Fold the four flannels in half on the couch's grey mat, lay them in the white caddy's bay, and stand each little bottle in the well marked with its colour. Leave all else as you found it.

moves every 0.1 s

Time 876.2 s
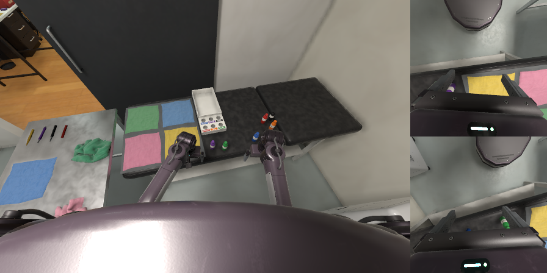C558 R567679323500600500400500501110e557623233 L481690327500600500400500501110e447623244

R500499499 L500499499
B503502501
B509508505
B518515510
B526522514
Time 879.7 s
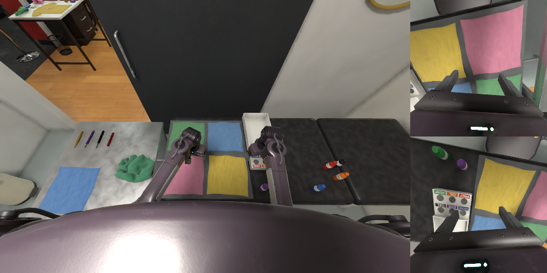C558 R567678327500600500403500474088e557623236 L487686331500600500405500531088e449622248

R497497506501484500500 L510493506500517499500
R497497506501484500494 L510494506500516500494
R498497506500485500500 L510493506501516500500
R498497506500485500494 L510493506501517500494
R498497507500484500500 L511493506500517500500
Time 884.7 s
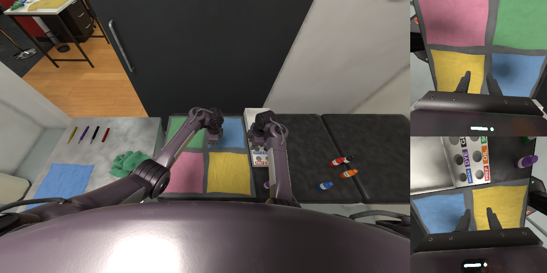C558 R563675343500600500493500400037e557622254 L511675346500600499506501600037e460609278

R499517499e501519503 L499517498e500518502
R499519498e501519503 L500519498e500518503
R499518499e501519503 L499518499e500518503
R499518499e501519503 L499518499e500518502
R499519499e502519502 L499519499e500518502
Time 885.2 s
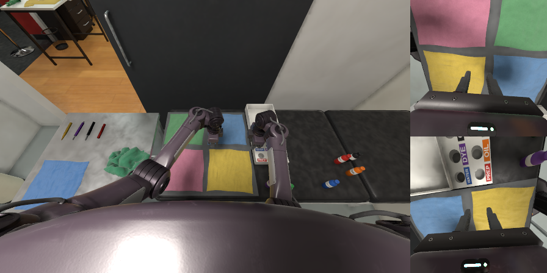C558 R563674343500600500493500400037e557620254 L511674346500600500506500600037e461608278

R499518499e501519502 L499518499e500518502
R499517499e501519503 L499517499e500518503
R499519499e501519503 L499519499e500518503
R500520499e502519503 L499520499e500518503
R500518499e502519503 L499519499e500518502
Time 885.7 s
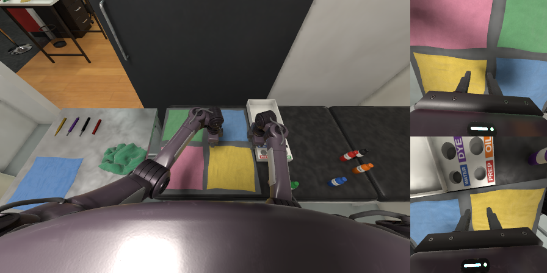C558 R563675343500600500493500400037e557620254 L511675346500600499506501600037e461608278

R499517499e501519502 L499517499e500518502
R499518499e501519502 L499517498e500518502
R499516499e501519503 L500516499e501518502
R499511499e499518503 L500512499e502518501
R499506499e500511503 L499506499e501511501
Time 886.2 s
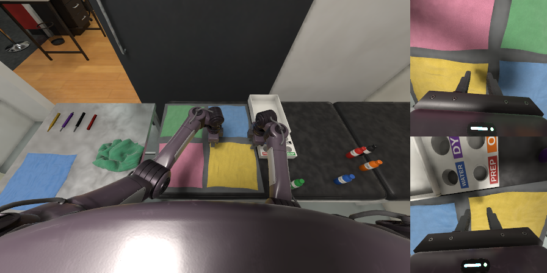C558 R563673343500600500493500400037e556621254 L511674346500600500506500600037e461609278

hold
hold
hold
hold
hold
R500500499 L499501499
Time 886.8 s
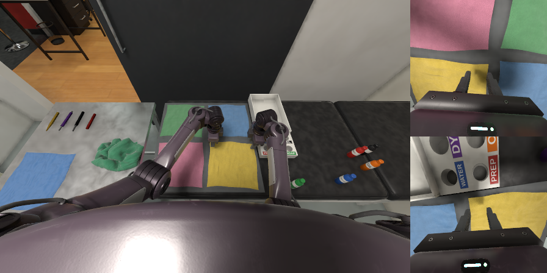C558 R563673343500600500493500400037e556620254 L511673346500600500506500600037e461608278

R500502499 L499502499
R500505499 L499504499
R500507499 L500506499501501500500
R500508500500500499500 L500509500
R500510500 L500511500
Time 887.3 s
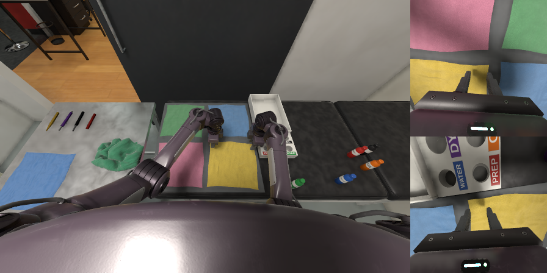C558 R563676343500600500493500400037e558620254 L511676346500600500507500600037e460607279

R500511500 L500511500
R500511499 L499511499500500501500
R500510499 L499510499
R500508499 L499508500
R499506500501499500500 L499506500
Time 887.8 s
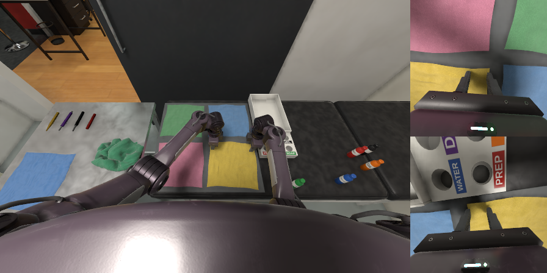C558 R564682343500600500493500400037e560620254 L511682347499600500507500600037e460606281

R499504500 L499504499
R499503499 L499503498
R499502499 L499502498
hold
R500500499 L499500499
R500500499500500500497 L499500499500500500497
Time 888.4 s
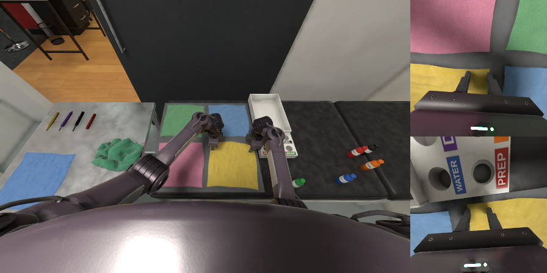C558 R564684343500600500494500400037e561620254 L511684347499600500507500600037e460606281

hold
hold
R500500499500500500490
hold
R499499499500500500510
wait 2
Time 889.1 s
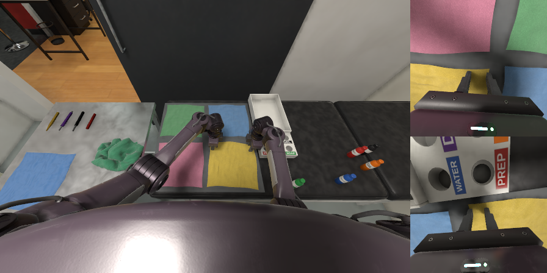C558 R564684343500600500494500400026e561620254 L511684347499600500507500600034e460606281

hold
hold
hold
L500500499500500499504
hold
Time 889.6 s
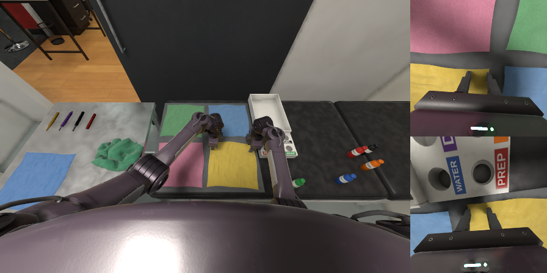C558 R564684343500600500494500400036e561620254 L511684347500600500507500600034e460606281

R499500500
L499501499
R499501499
R499502499 L499502499
L499503499
R499503499
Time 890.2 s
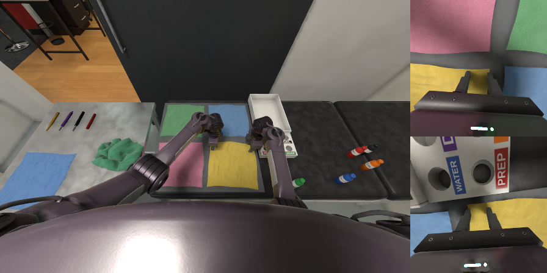C558 R564684344500600500494500400036e561620255 L511684347500600500507500600038e460605282

L499504499
hold
hold
R499502499500500500496 L499503499500500500494
R499501499500500500490 L499502499500500500490
R499501499500500500490 L499501499
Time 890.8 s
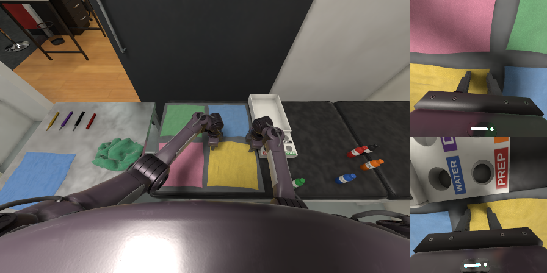C558 R564684344500600500494500400036e561620255 L512684347500600500507500600029e460605282

R499501499500500500490
hold
hold
hold
R500501499500500500495 L499501498501500500493
hold
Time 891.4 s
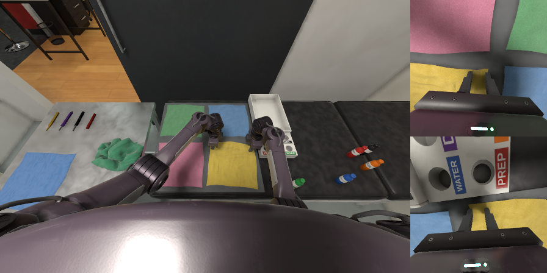C558 R564684344500600500494500400027e561620255 L511684347500600500507500600028e460606282

hold
hold
hold
hold
R499501499500500500495 L499501500500500500495
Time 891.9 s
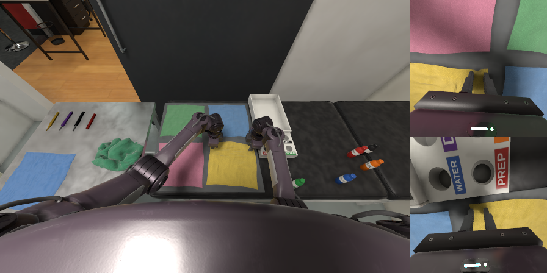C558 R564684344500600500494500400022e561620255 L512684347500600501507499600022e460606281

hold
hold
R499501499500500500494 L499501499500500500494
hold
hold
hold
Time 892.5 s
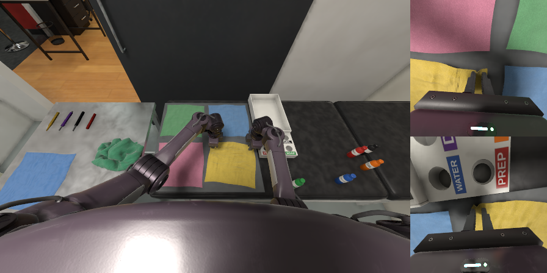C558 R564684344500600500494500400013e561620255 L512684347500600500507500600013e460606282

R500501499500500500495 L498502499500500500495
hold
hold
hold
R500501499500500500495 L498502499500500501495
L498502499500500501495
